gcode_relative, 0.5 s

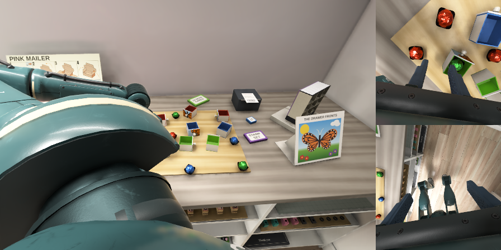R 403 -106 351, 0 0 -100, 0 -100 0, 110. L 171 461 72, 1 0 -100, 99 16 1, 41. Base. Head 57 40. Camera 76 71 505, 42 64 -65, 84 -55 0

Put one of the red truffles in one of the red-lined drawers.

T2 G91 G1 X-45.4 Y-4.3 Z0.3 A-0.2 B0.2 C11.0 S41.3
